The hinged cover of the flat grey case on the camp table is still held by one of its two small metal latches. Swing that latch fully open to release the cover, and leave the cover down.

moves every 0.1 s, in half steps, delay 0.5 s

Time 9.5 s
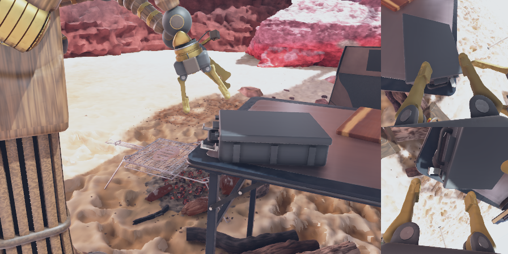C519 R511559464536593498593464494095e445443459 L525550490571553453491441420060e424483545

hold
hold
hold
hold
hold
hold
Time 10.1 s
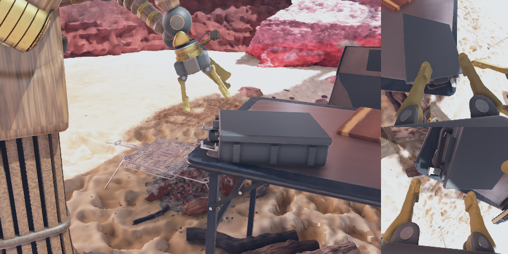C519 R511559464536593498593464494095e446444460 L525550490571553453491441420060e424483545

hold
hold
hold
hold
hold
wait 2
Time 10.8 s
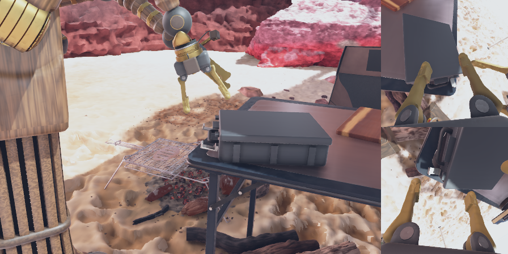C519 R511559464536593498593464494095e446444460 L525550490571553453491441420060e424483545

hold
hold
hold
hold
hold
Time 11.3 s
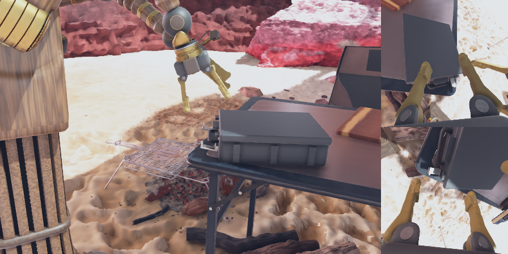C519 R511559464536593498593464494095e446444460 L525550490571553453491441420060e424483545

done
